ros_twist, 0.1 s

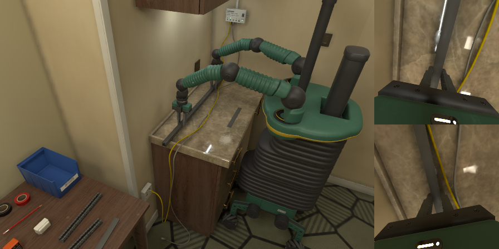R 635 -350 69, 0 1 -100, -100 0 0, 25. L 638 202 78, 0 2 -100, -100 1 0, 25. Base. Camera 77 1330 999, 34 -73 -60, -90 -43 1

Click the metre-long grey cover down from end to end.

right_twist: {linear: {x: 0.000, y: 0.000, z: 0.000}, angular: {x: 0.00, y: 0.00, z: 0.00}}
right_gripper: {position: 0.000}
left_twist: {linear: {x: 0.000, y: 0.000, z: 0.000}, angular: {x: 0.00, y: 0.00, z: 0.00}}
left_gripper: {position: 0.000}
cmd_vel: {linear: {x: 0.000, y: 0.000}, angular: {z: 0.00}}
